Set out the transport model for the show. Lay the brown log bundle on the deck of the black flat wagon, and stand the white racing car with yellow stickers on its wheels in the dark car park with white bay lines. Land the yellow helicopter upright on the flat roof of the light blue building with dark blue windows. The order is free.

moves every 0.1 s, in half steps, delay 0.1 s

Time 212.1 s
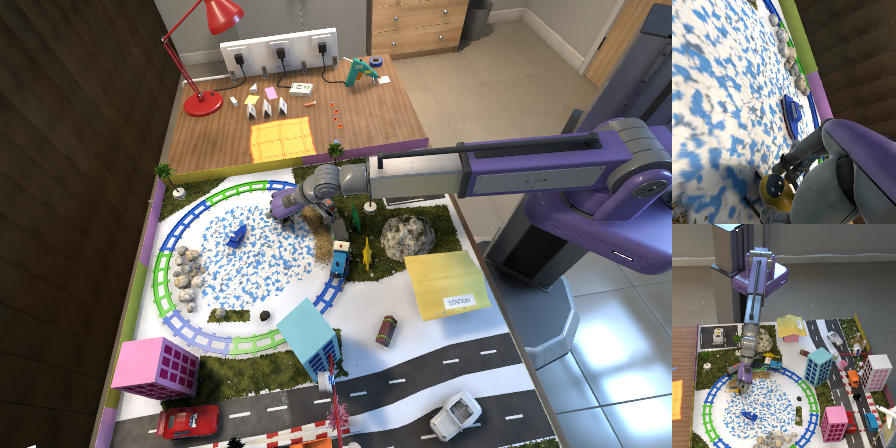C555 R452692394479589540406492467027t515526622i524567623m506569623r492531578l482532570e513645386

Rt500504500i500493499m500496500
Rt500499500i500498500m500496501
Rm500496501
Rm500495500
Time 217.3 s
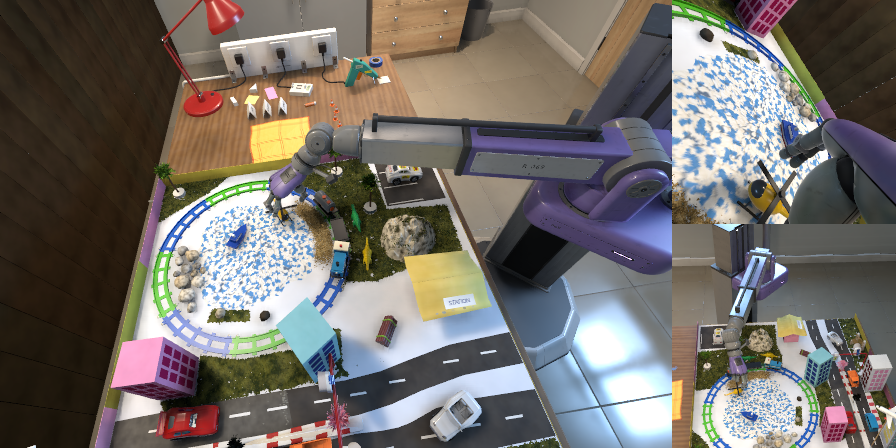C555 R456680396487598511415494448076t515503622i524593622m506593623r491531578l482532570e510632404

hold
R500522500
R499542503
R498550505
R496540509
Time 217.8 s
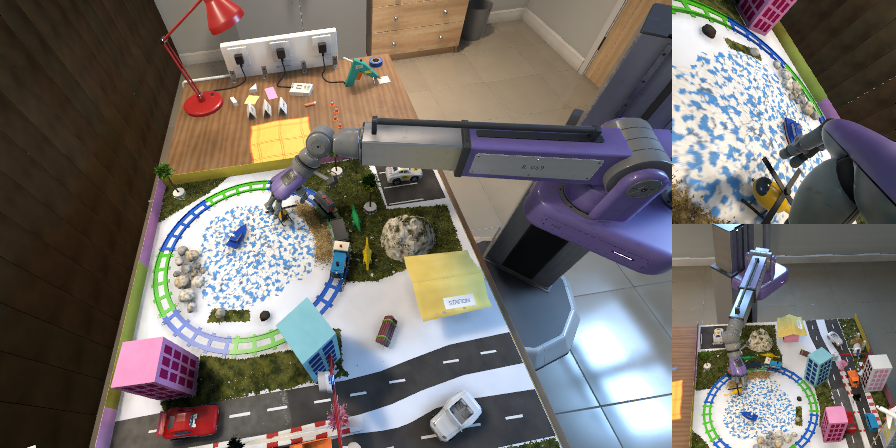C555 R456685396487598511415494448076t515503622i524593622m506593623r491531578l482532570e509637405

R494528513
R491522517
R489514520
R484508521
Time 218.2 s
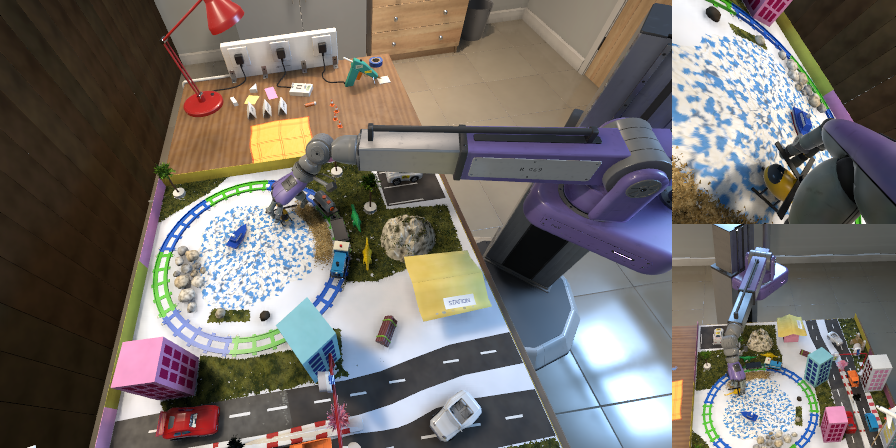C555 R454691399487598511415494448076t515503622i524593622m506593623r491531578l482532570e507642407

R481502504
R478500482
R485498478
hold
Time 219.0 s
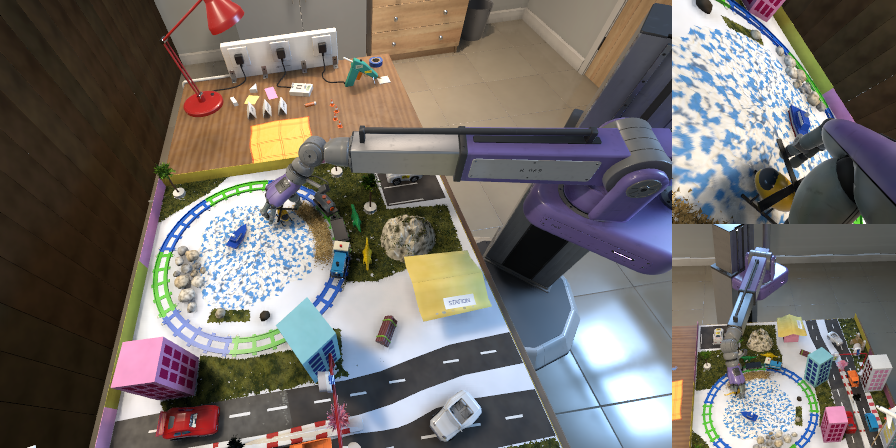C555 R450692398487598511415494448076t515503622i524593622m506593623r491531578l482532570e504642406

Rt500505500i500495501m500495500
Ri500495501
Rt500503500i500496500m500495500
Rt500502500m500495500
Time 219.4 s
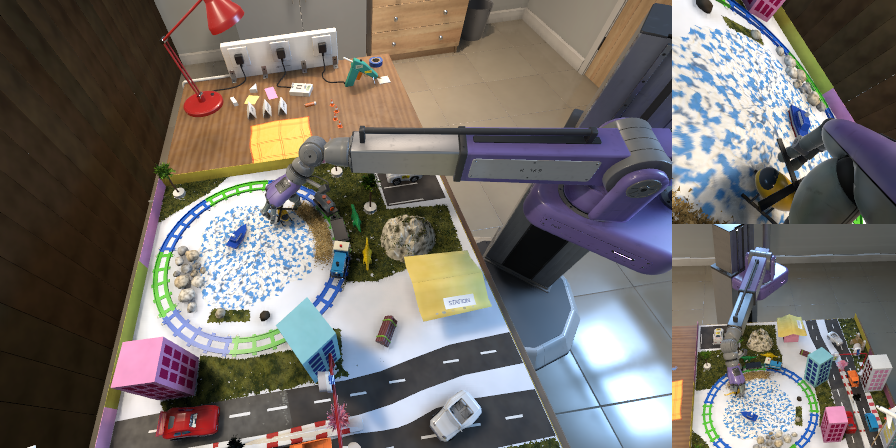C555 R450692398487598511415494448065t515507622i524587623m506588623r491531578l482532570e504642406

Rt500502500i500497500m500495500
Rt500502500i500495500m500495500
Rt500503500i500494500m500495500
Rt500503500m500495500
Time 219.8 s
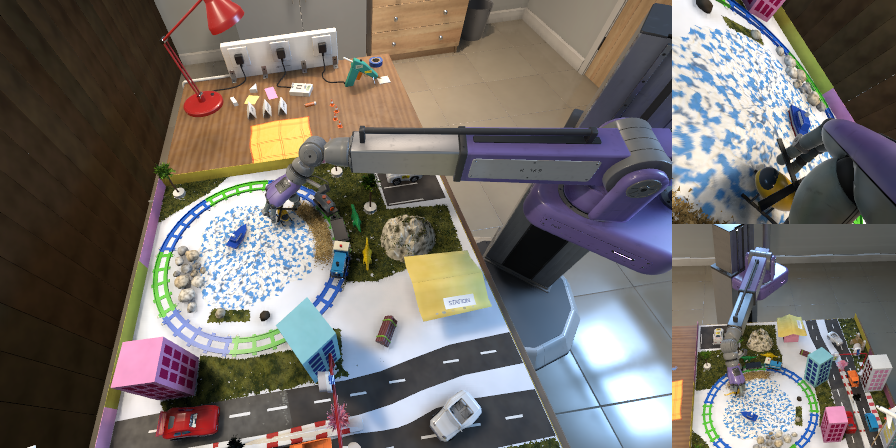C555 R450692398487598511415494448057t515510622i524582623m506582623r491531578l482532570e504642406

Rt500504500i500495500m500495500
Rt500504500i500495500m500495500
Rt500504500i500495500m500494500
Rt500504500i500495500m500494500
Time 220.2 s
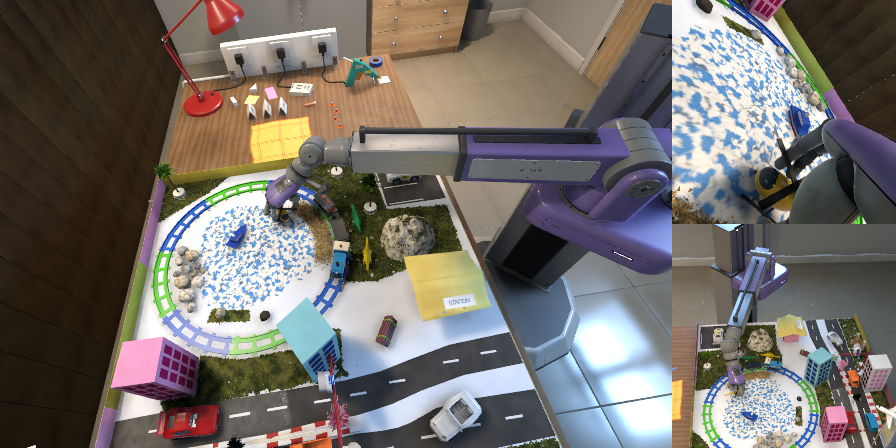C555 R450692398487598511415494448046t515515622i524576623m506575623r491531578l482532570e504642406

Rt500504500i500495500m500494500
Ri500495500m500494500
Rt500503500i500495500m500494500
Rt500505500i500495500m500494500
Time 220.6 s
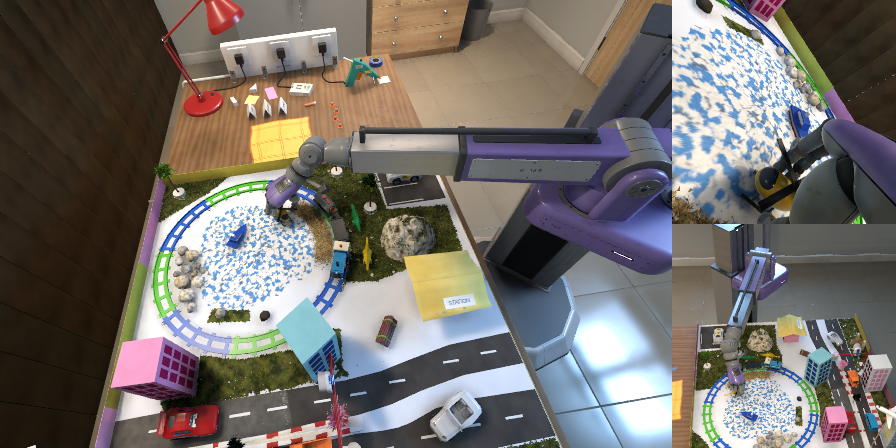C555 R450692398487598511415494448036t515518622i524570623m506568623r491531578l482532570e504642406

Rt500505500i500495500m500494500
Rt500506500i500495500m500494500
Rt500506500i500495500m500494500
Rt500501499i500494499m500499499
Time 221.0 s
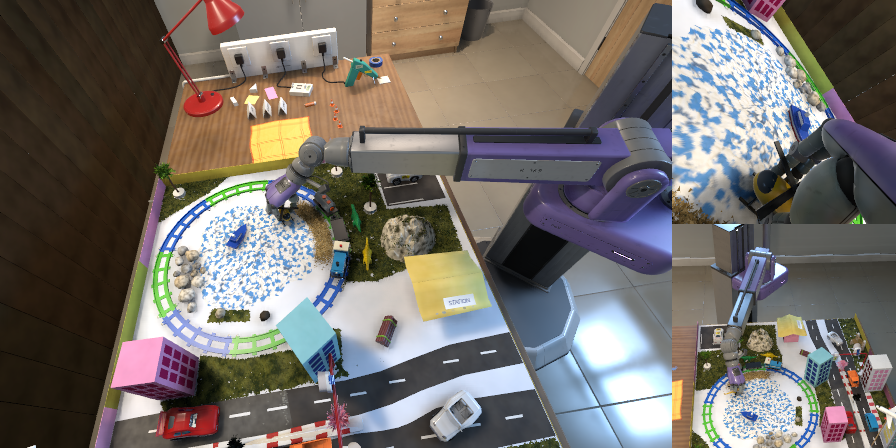C555 R450692398487598511415494448025t515523623i524565623m506562624r491531578l482532570e504642406

Rt500505499i499498500m500497499
Rt500510497i499497499m500496497r500499497l501500498
Rt501516496i499496499m500494498r500499496l502499496
Ri499494498r500499496
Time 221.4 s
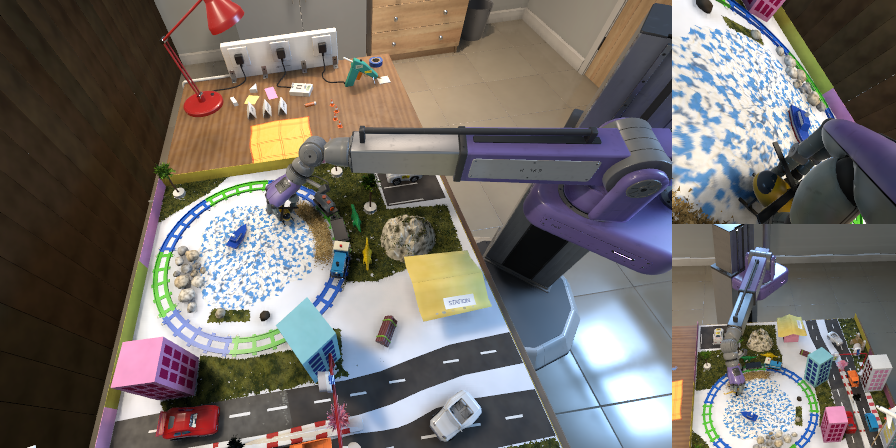C555 R450692398487598511415494448024t515524622i524564623m507561623r491531577l482532568e504642406

Rt501513497i499493499m499493498r500499496l502499496
Rm499492497r500499496l501499496
Rr500499496l501499496
Rm500493497r500499496l501499496
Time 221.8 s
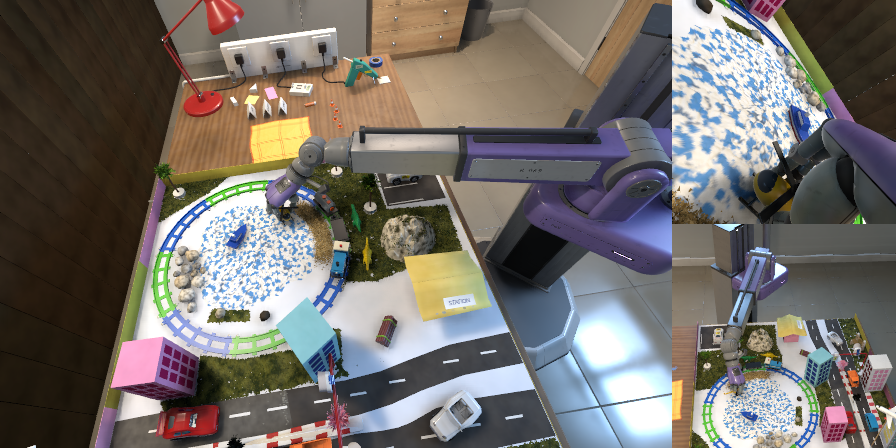C555 R450692398487598511415494448023t515524622i524563623m506561623r492529572l483530562e504642406

Rr500499496l501500496
R502494496
R505474488500496500500r500499496
R508452474500492500500r500499496l500501498
R516436452500486500500
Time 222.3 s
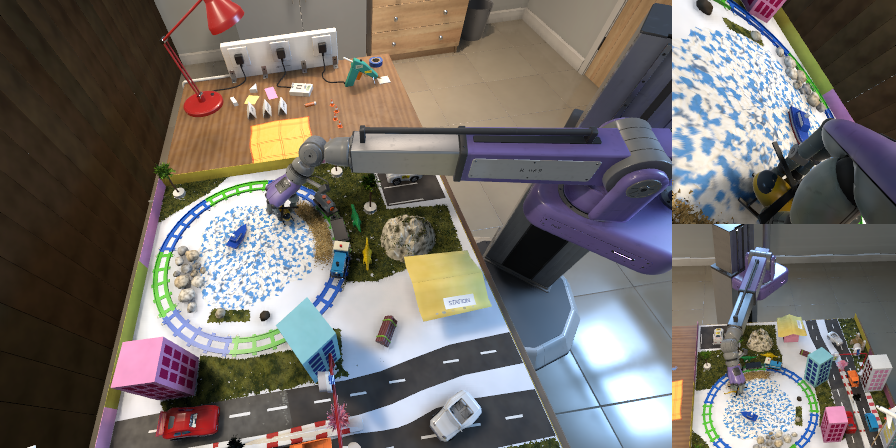C555 R451689397486598511415494447023t515524622i524563623m507561623r492528568l484530559e504638405

R522432430500482500500
R527428413500478500500r500500497
R531430409500476500500
R532430403500474500500
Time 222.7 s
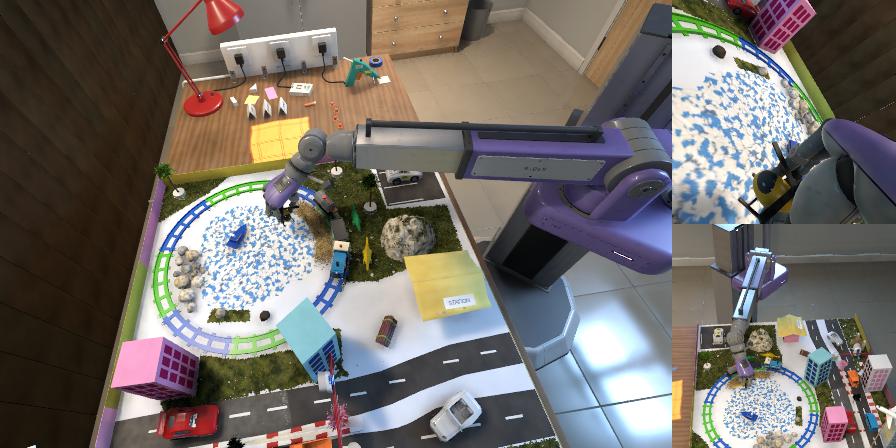C555 R455676383485598510423494437023t515524622i524563623m507561623r492528566l484531557e507627395

R532434403500474500500
R533436401499474498500
R533436401497474499500
R533438401497472499500
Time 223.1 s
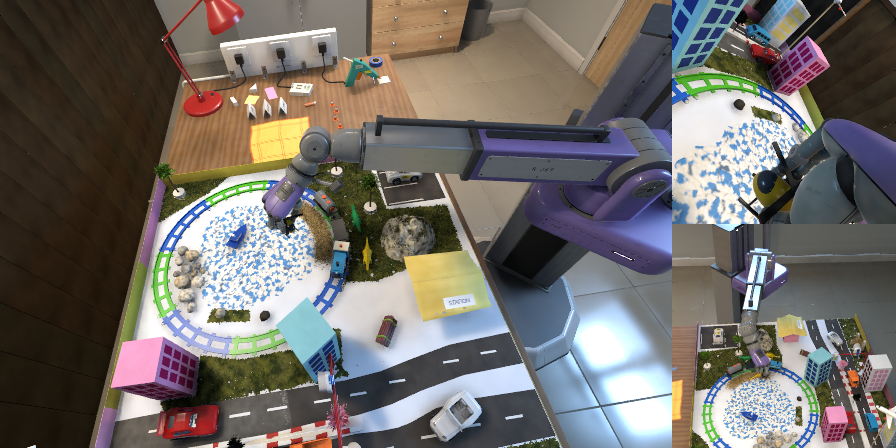C555 R461664365484598507434495425023t515524622i524563623m507561623r492528565l483531557e510617382

R533440401498472501500
R533442401500474500500
R534442398500474500500
R531444397499474498500
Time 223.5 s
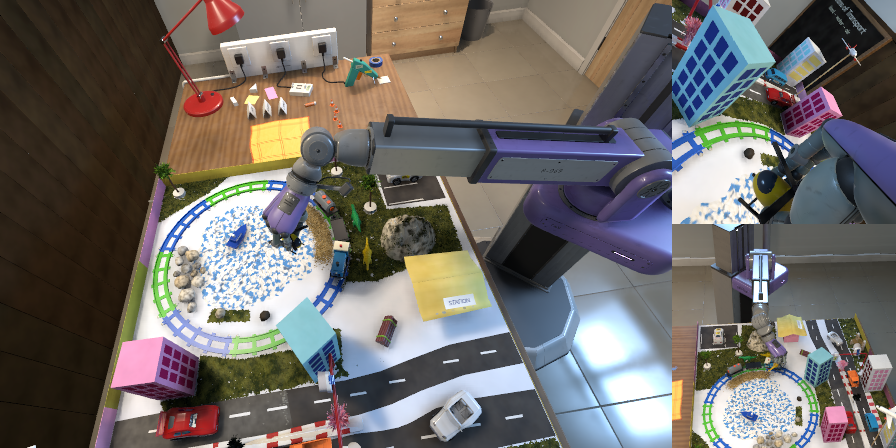C555 R467653345482598504449495414023t515524622i524563623m507561623r492528565l483531557e512607369

R531446397499472498500
R530448395497472499500
R532452394498472501500
R531458393498474501500
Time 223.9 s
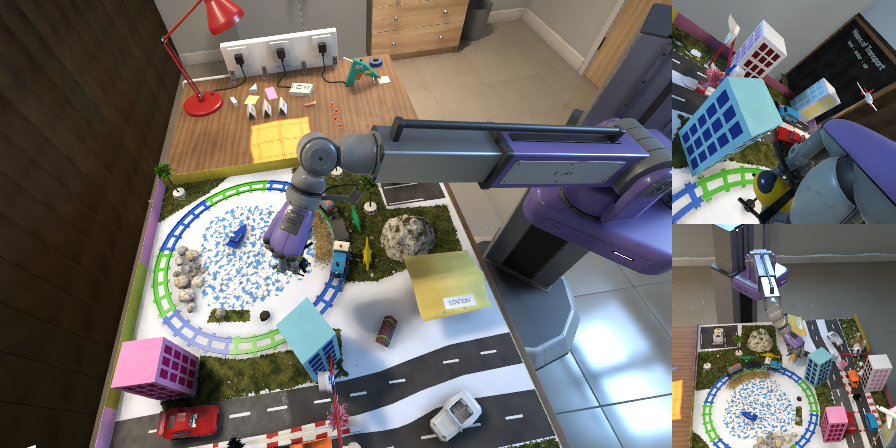C555 R473643325482598501465495406023t515524622i524563623m507561623r492528565l483531557e512599354

R529462394500474500500
R524474397499476498500
R520488410499478498500
R515508434497484499500
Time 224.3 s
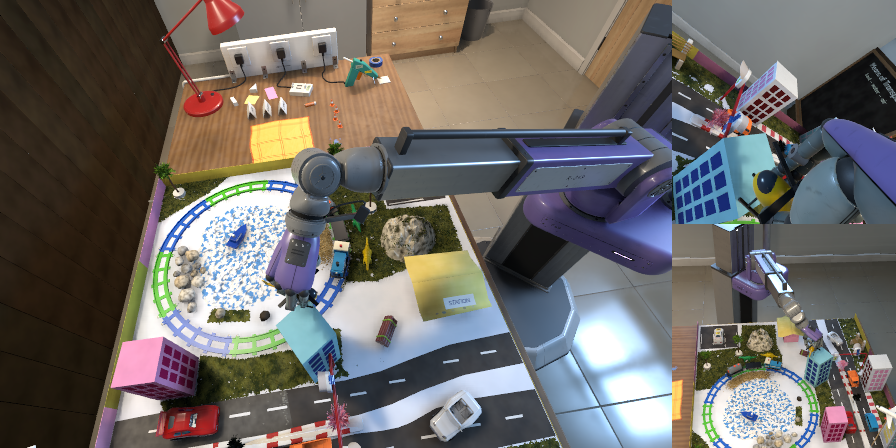C555 R478637305482598498482495402023t515524622i524563623m507561623r492528565l483531557e512594339

R512524456498488501500
R506522478
hold
hold
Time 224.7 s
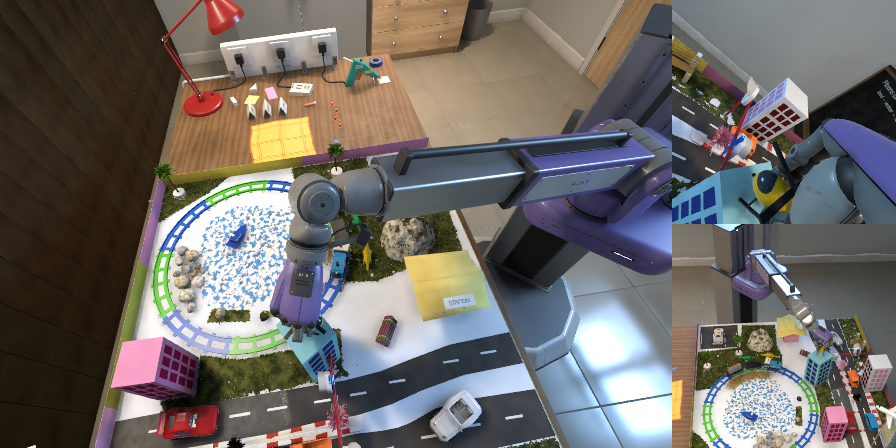C555 R480640297482598497488494401023t515524622i524563623m507561623r492528565l483531557e512598334

R501498502t502514497m499494498r500501498
hold
R501502502
R501504502
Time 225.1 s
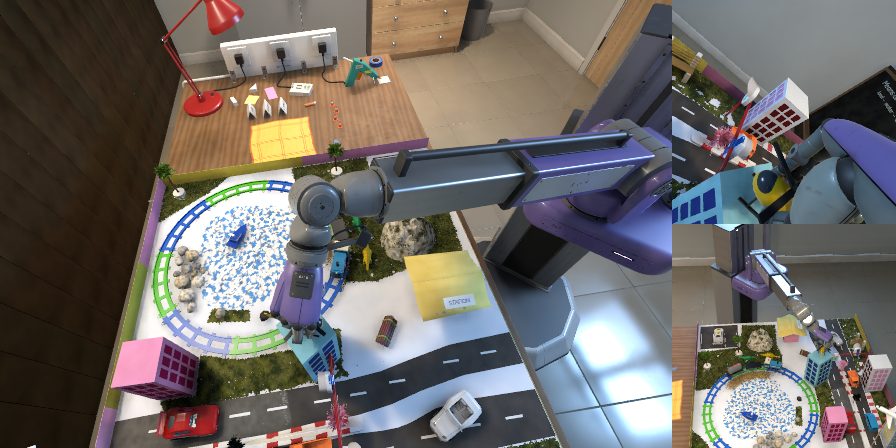C555 R480640296482598496488494401023t516524622i524563623m506560623r492528565l483531556e512598334

R501508502
R501510502
R501512502
R501512502
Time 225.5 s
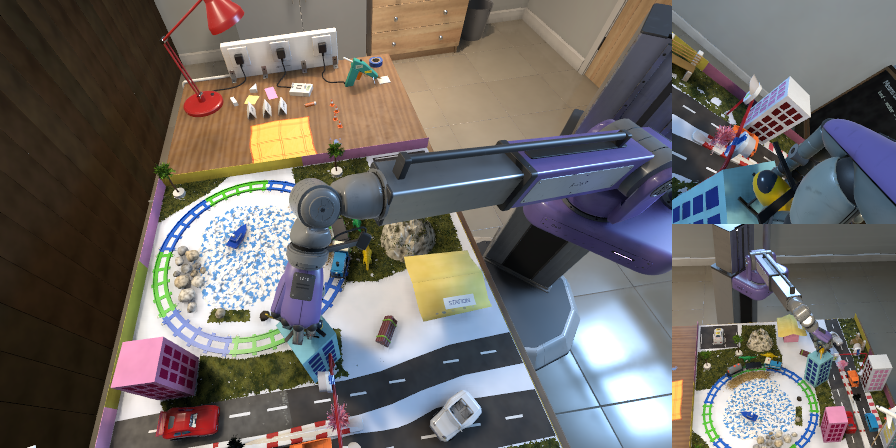C555 R480643297482598496488494401023t516524622i524563623m506560623r492528565l483531556e512600334

R501512502
R501510502
R501508502
R501498502
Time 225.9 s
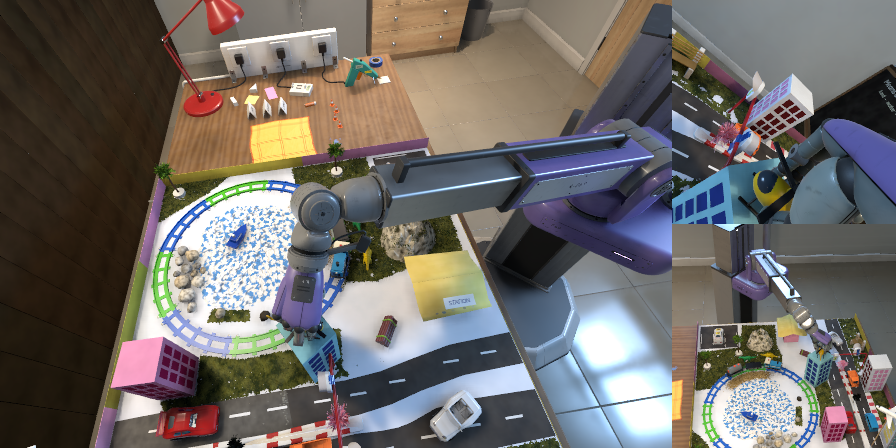C555 R480645297482598496488494401023t516524622i524563623m506560623r492528565l483531556e511602335

hold
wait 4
Rt501513497i499495499m500495498
R502498499t500506499i500498500m500498499r500500499
Rt500499500i501500500m500501500r500500501l501500500
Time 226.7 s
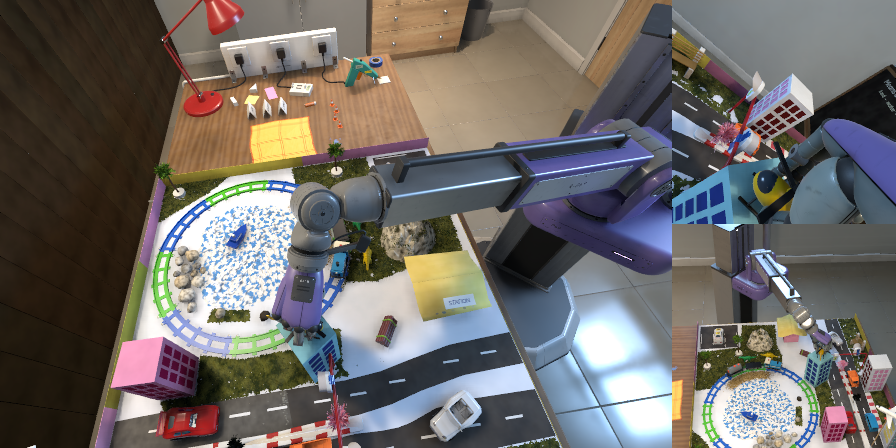C555 R480644297482598496488494401024t516523622i524563623m506561623r492528565l483531556e511601335

Ri500501500r499500500l500500499
Rm500501500r500500499l499500500
Rt500499500i499501500m500501500r500500499l500500501
Ri500502500m500502500l500500501
Rt500495500i500507500m500506500r500500501l500500502
Rt500494500i500510500m500512500r500500503l500500506
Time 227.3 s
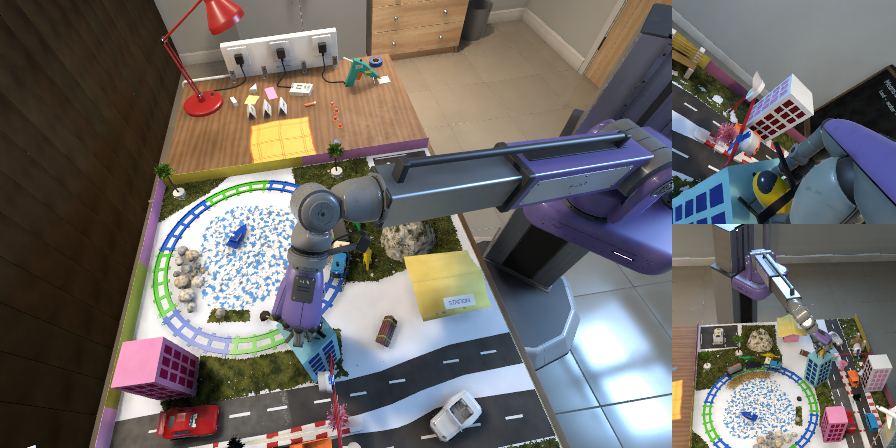C555 R480644297482598496488494401029t515521623i524566623m506563623r492528565l483531556e511601334

Rt500492500i500512500m500514500r499502509l500500509
Rt500491500i500511500m500514500l500501510
Rt500490500i500511500m500512500r500501505l499501505
Rt500489499i500511499m500512499r500501503l499501504
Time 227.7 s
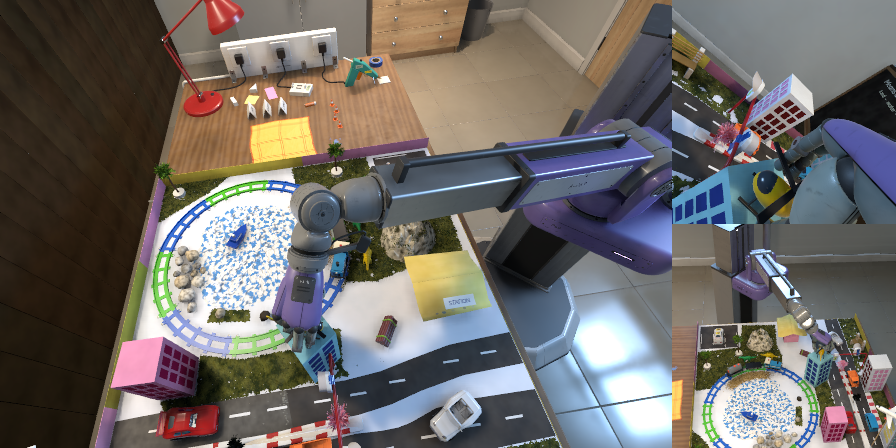C555 R480644297482598496488494401053t515512623i524579623m506579623r491530574l483531566e511601334

Rt500489500i500511499m500511500r500501503
Rt500489499i500511498m500511499l500501504
Rt500492500i500508499m500509500
Rt500496500i500505499
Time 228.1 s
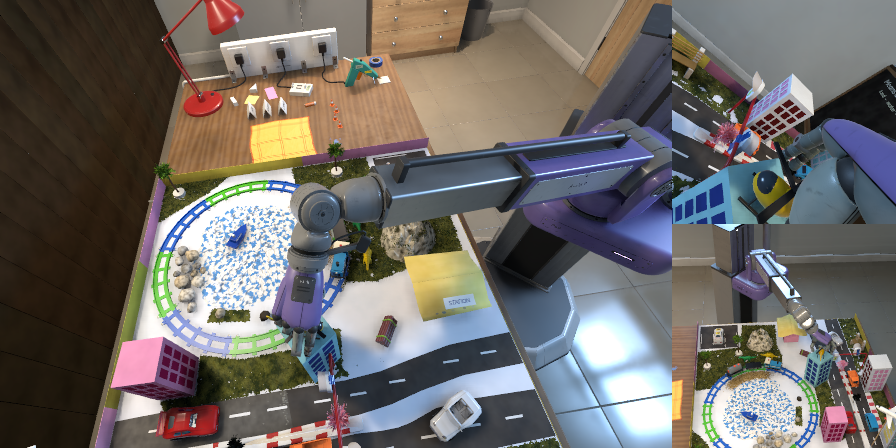C555 R480644297482598496488494401080t515498622i524593622m506593623r492531577l482532569e511601334

Rt500499500
Rt500502500
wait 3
R503496501
hold
R503494501
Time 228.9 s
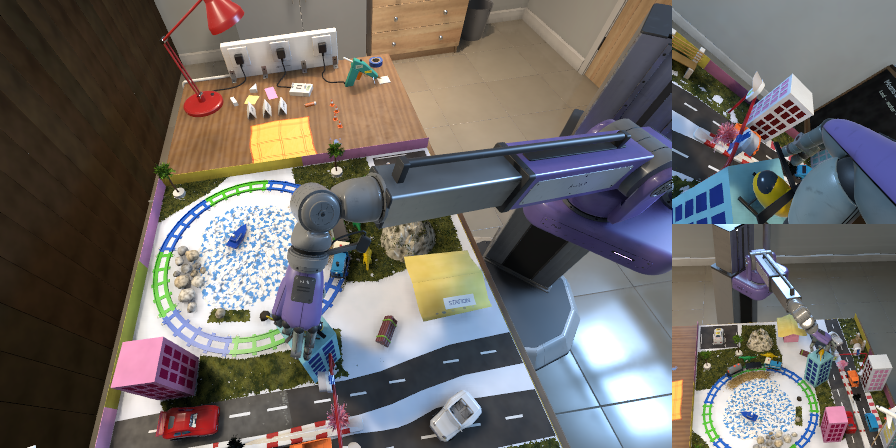C555 R480644297482598496488494401084t515497622i524597621m506597623r491531578l482533570e512601334

R501494502
hold
hold
hold
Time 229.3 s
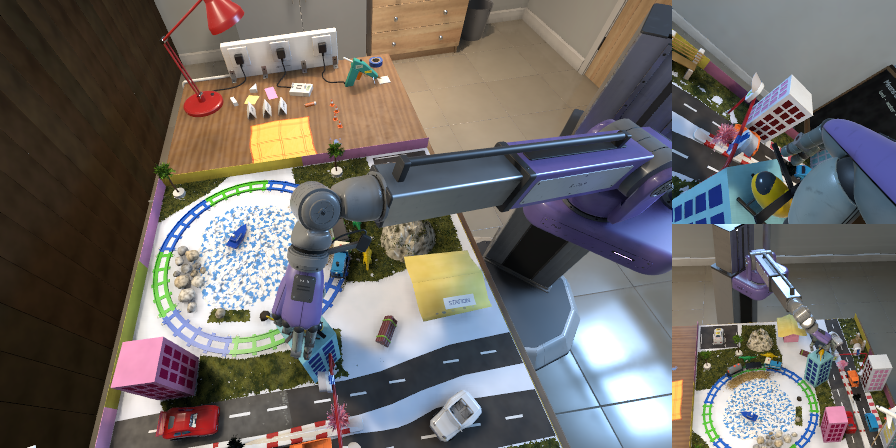C555 R480644297482598496488494401084t515497622i524597621m506597623r491531578l482533570e512601334

R503490501
R503478501
R504462500
R505452504
R508446526496502500500
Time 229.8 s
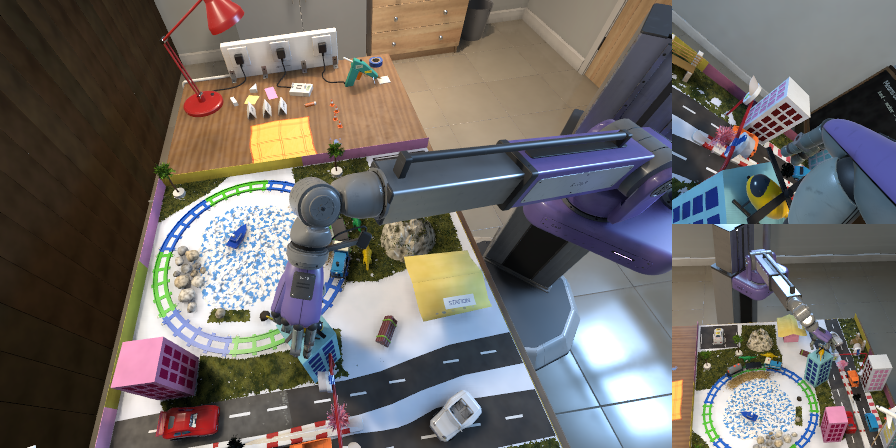C555 R480639297482598496488494401084t515497622i524597621m506597623r491531578l482533570e512596334

R512452553490506499500
R521472582482510496500
R529494596474512492500
R540518590472514484500
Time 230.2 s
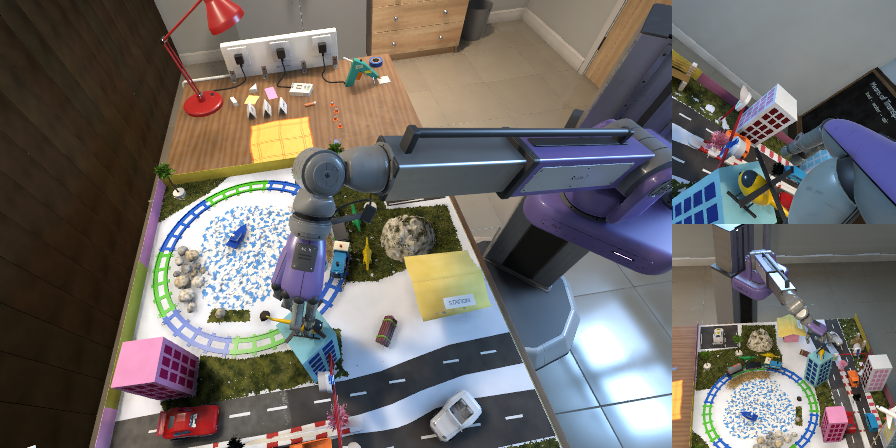C555 R483632307483598489484486402084t515498622i524597621m506597623r491531578l482533570e516594350

R548534569474514478500
R558548541480512472500
R560558521486512467500
R564568503494510465500
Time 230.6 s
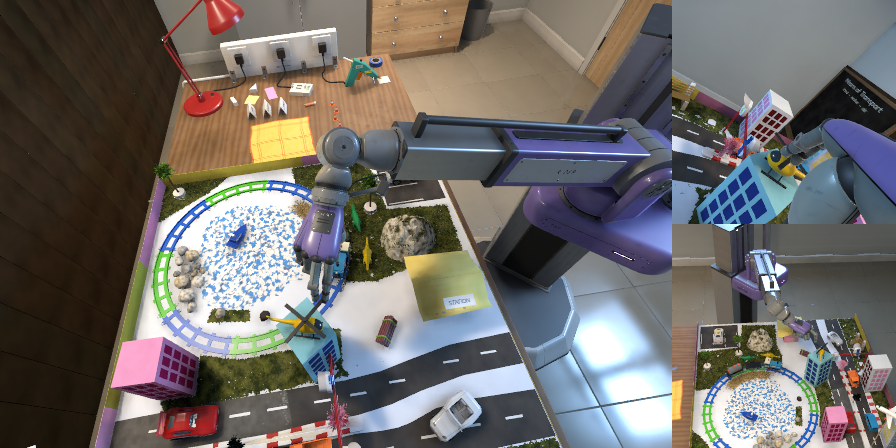C555 R493639319496597474472474407084t515498622i524597621m506597623r491531578l482533570e524605362

R564578491500510463500
R562586483506508467500
R557590479509506472500
R550594479510504478500
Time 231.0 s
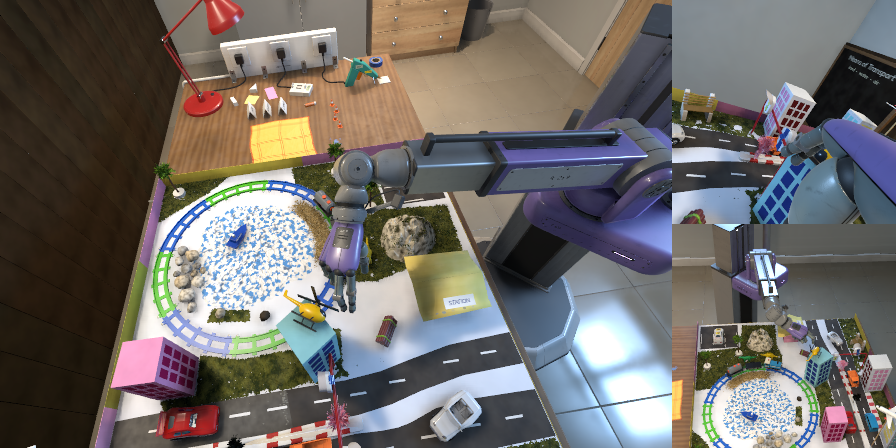C555 R506655317517595474461482410085t515498622i524597621m506597623r491531578l482533570e530618360

R541594479511504482500
R532590484509502488500
R524582486508500493500
R517568493503500498500
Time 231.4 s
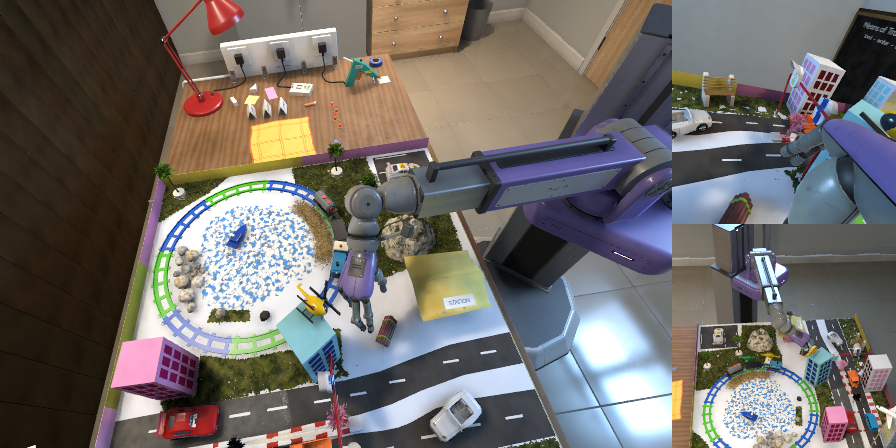C555 R514673313527594479458492410085t515498622i524597621m506597623r491531578l482533570e533631355

R511556496502500499500
R506530499
R502510499
hold
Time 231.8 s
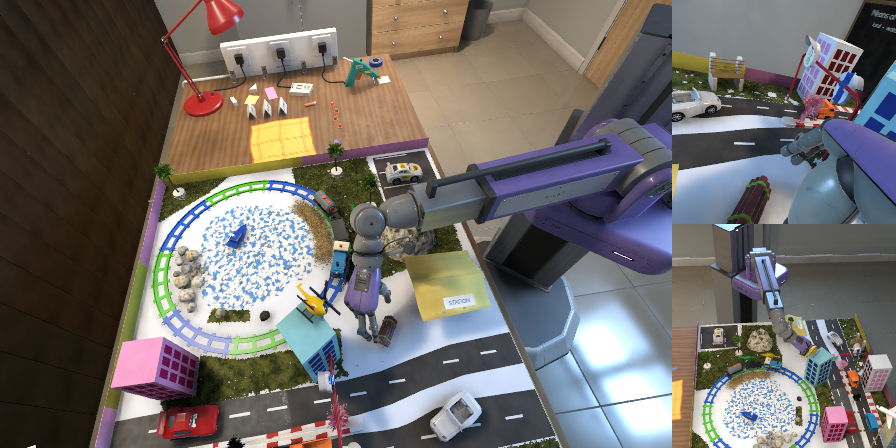C555 R515682312528594480458494410085t515498622i524597621m506597623r491531578l482533570e535637354

hold
hold
R493488516494506497500t500501500i500498500m500498500
R485474529485512495500t500505500i500495501m500495500
R475462544478518494500t500508500i500492502m500492500
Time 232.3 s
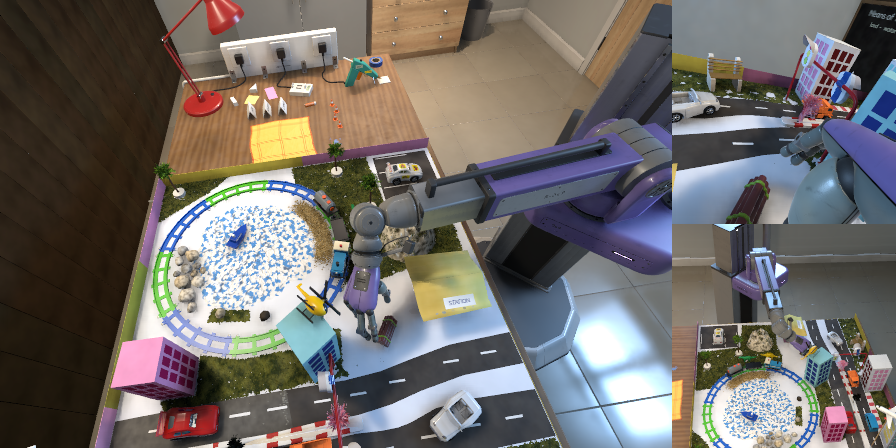C555 R514680315528593476454491411081t515499622i524594622m506595623r491531578l482533570e534637358

R470456549472522495500t500511500i500491501m500490500
R467454551469524497500t500511500i500490501m500489500
R465452552466526501500t500509500i500489500m500489500
R465454548467526507500t500507500i500489500m500489500
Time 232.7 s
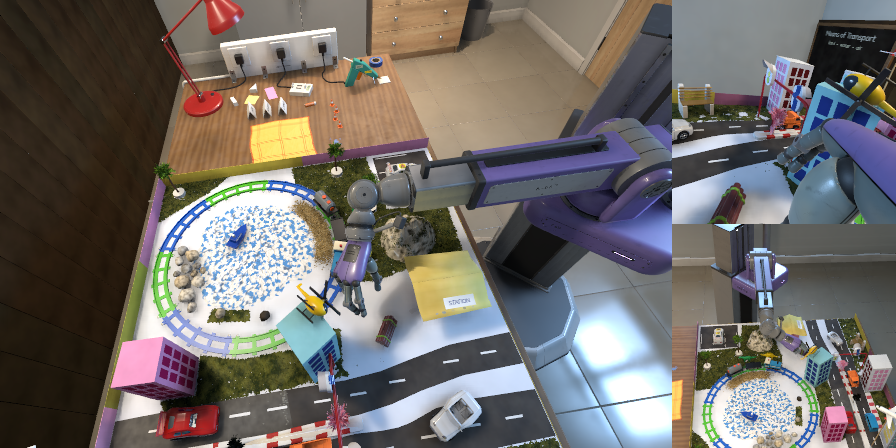C555 R507671323525585454441475423056t515511622i524582623m506583623r491531578l482533570e533636371

R467456544467526512500t500505500i500489500m500489500
R468456537469526515500t500505500i500490500m500489500
R468458532471528519500t499506500i500495500m500495500
R465460524473528522500t499508500i500496500m500496500
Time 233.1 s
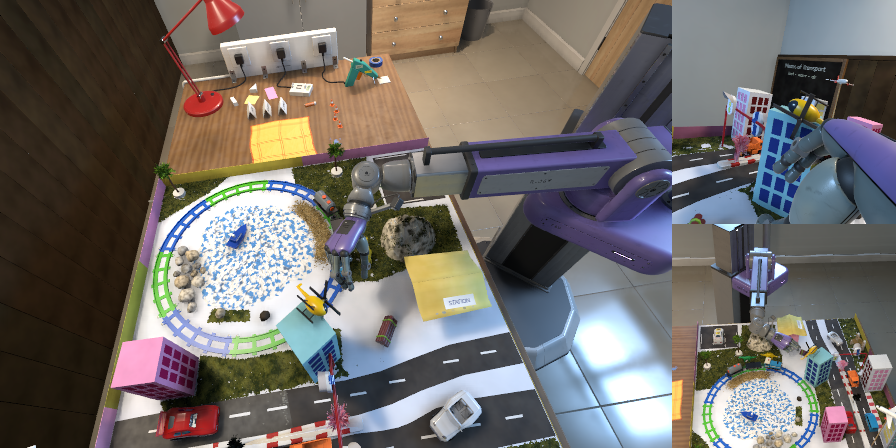C555 R500662330508575435433456441037t515518622i524570623m506570623r491531578l482533570e537638381

R466464517477528525500t500508500
R463464512480528525500t500500499i500497500m500497500
R464466505481528527500t501504498i500496499m500496499r500500498l501499499
R461466497485528529500t500503500i500500499m501500500r499500500l501500501
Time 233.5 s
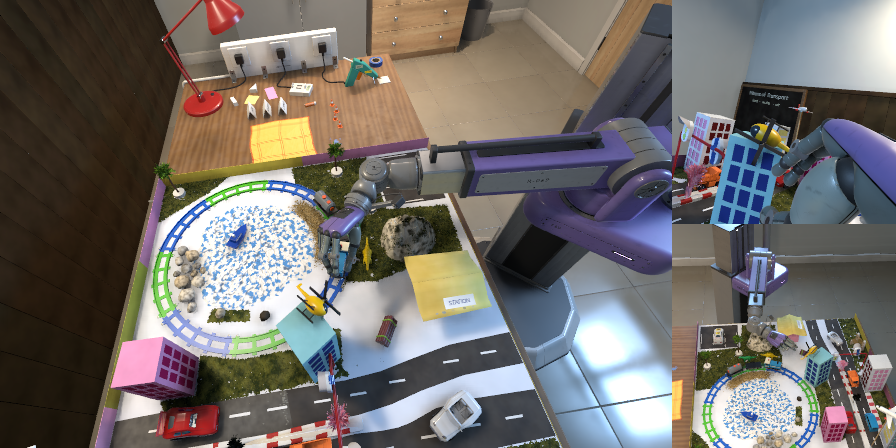C555 R492655332484565426433437461029t515523622i524567623m506567623r491531578l482532570e542640382

R460470490487528530500t500504500i500499500m500499500r500500499
R461472483491526528500t500507499i499498500m500498499r500499498l501500499
R462478478494524526500t501510497i499495499m499495498r500499496l501499496
R464486472496520521500t500499500i500502500m500502500r500500501l500500501
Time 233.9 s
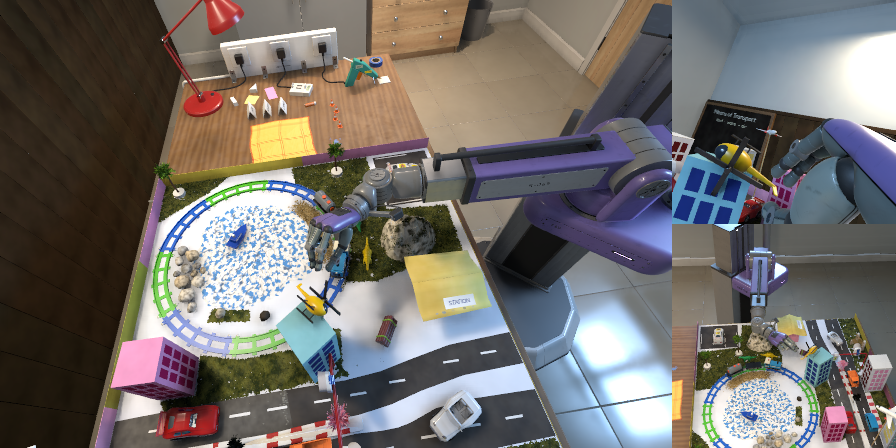C555 R484649330460555426440424476018t515531620i523564622m506564622r491531576l482532568e543642377

R470492471498516517500r500501502
R481496479499510510500t499494502r500501502l500501502
Rl500501501
hold
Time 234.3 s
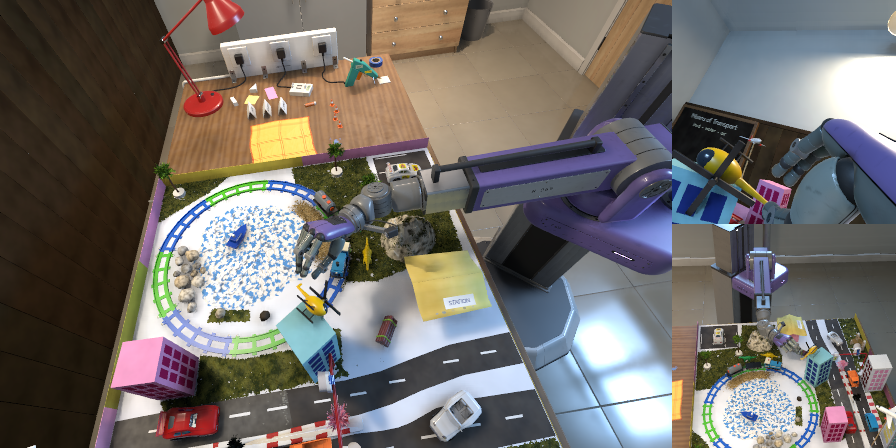C555 R479648326450551429444419481026t515527622i523568623m506568623r491532578l482532570e541644371

hold
R495506491
R488512484
R484516479
R485514478
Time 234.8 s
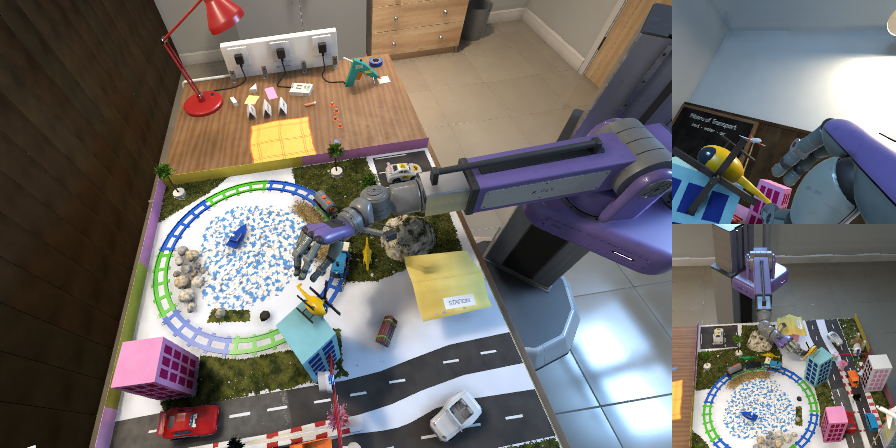C555 R477650324450550429445419481026t515527622i524568623m506568623r491532578l482533570e540646369

R486512480
R491510484
R495506491
hold
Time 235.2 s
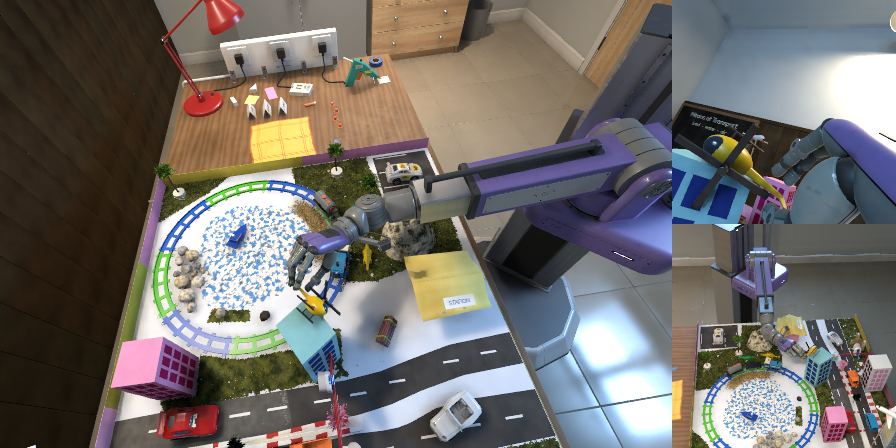C555 R475652320450550429445419481026t515527622i524568623m506568623r491532578l482533570e537648367

R500498500
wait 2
Rt500504500i500499500m500497500
Rt500505500i500497500m500496500
Rt500505500m500496500
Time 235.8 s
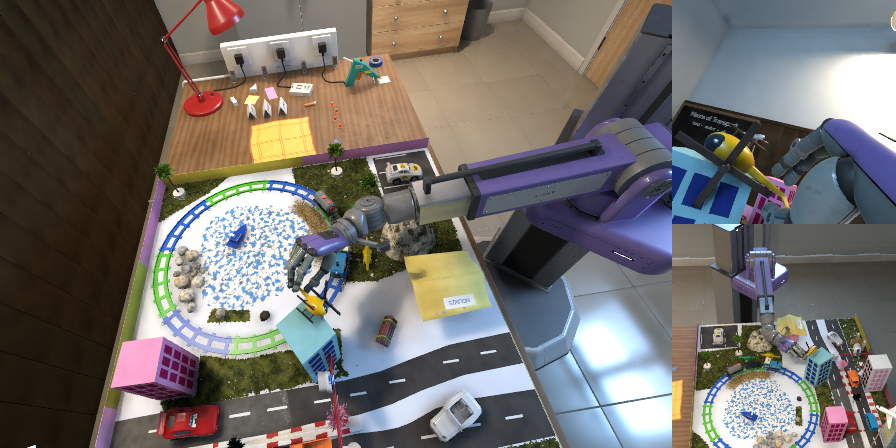C555 R475652320450550429445419481022t515529622i524567623m506566623r491532578l482533570e537648367

Rt500504500i500497500m500496500
Rt500504500i500497500m500496500
Rt500504500i500497500m500496500
Rt500504500i500497500m500496500
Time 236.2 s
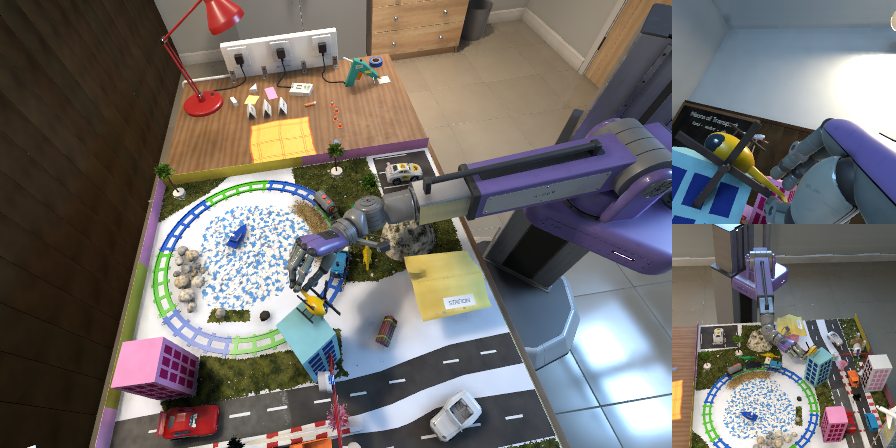C555 R475652320450550429445419481013t515534622i524563623m506561623r491532578l482533570e537648367

Rt500504500i500497499m500496500
Rt500504500i500497499m500496500
Rt500504500m500496500
Rt500504500i500500501m500496500
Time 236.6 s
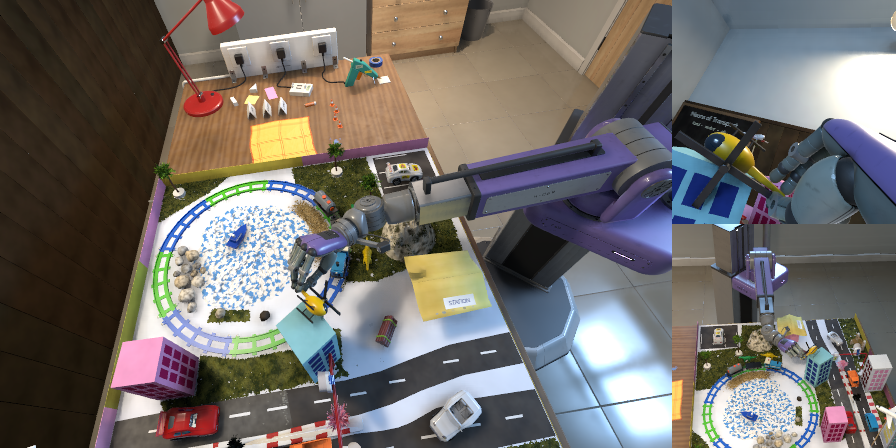C555 R475652320450550429445419481004t515539622i523559622m506556623r491532578l482533570e537648367

Rt500499500m500501500
Rm500501500
Ri500498500
Ri500496499
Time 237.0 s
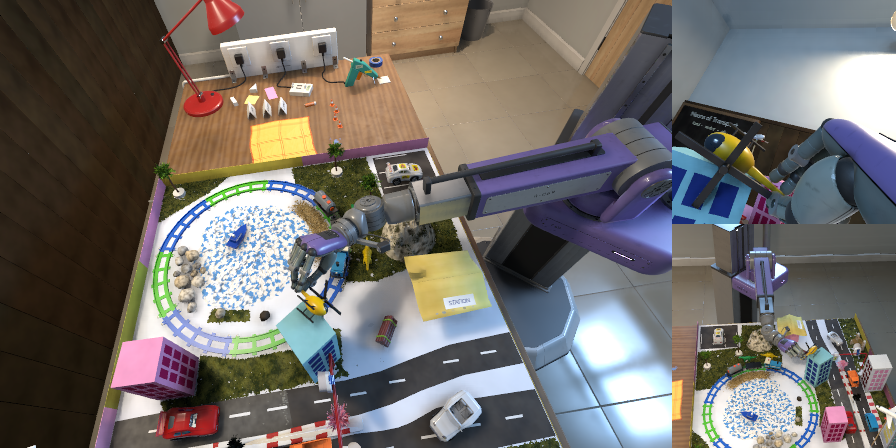C555 R475652320450550429445419481006t515538622i524560622m506557623r491532578l482533570e537648367

Ri500496499
Ri500496499
Rt500504499i500501500m500498499
Rt501510497i499498500m500494498r500499497l501499498
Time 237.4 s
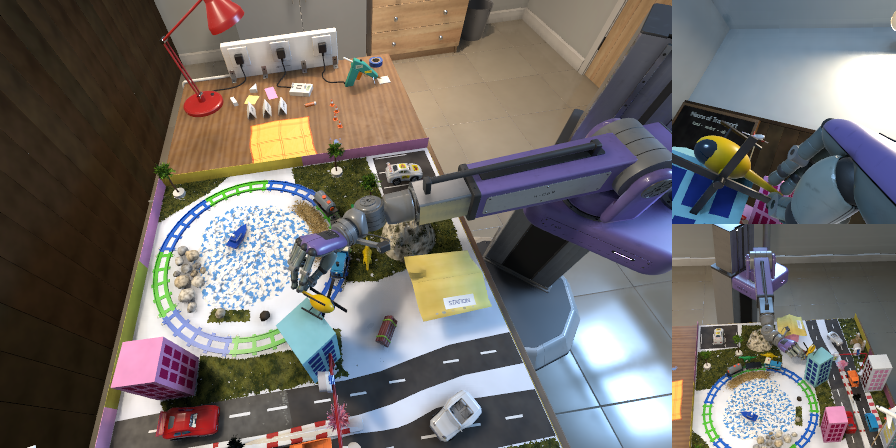C555 R475652320450550429445419481003t515538622i524556621m506557623r491532578l482533570e537648367

Rt501514494i499496499m499492497r500499496l502499496
Rt502513494i499495498m499493497r500499496
Rt499497502i501504501m500500501r500500502l500501503
Rt499498502i501501500m501499501
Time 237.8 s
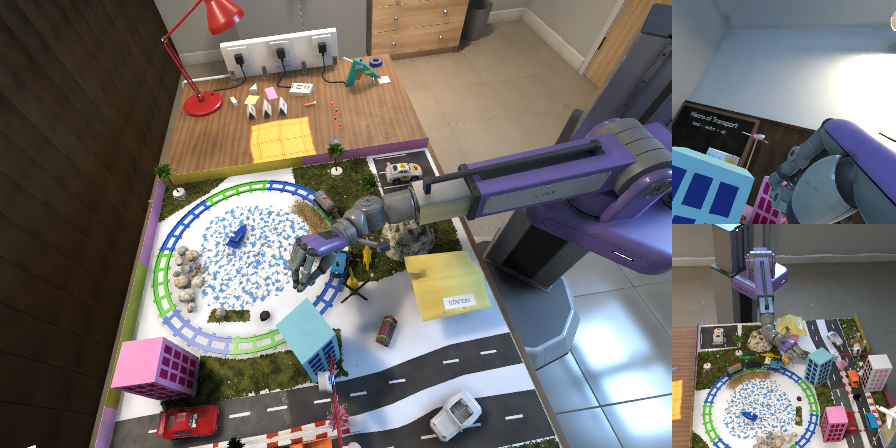C555 R475652320450550429445419481000t516545620i523556621m506552622r492531576l483532567e537648367

Rt499499502i500503501
Ri500501500
Rr500500499
Ri500499500
R503496501500498500500t500495500m500505500
